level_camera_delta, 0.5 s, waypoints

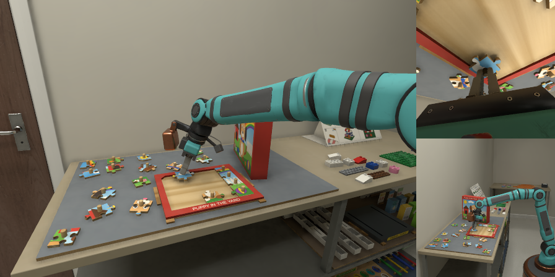R -83 353 712, -36 93 4, -10 0 -99, 10. Camera 400, 0 31 95, 100 -1 0

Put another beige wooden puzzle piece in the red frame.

R501509499500500500490
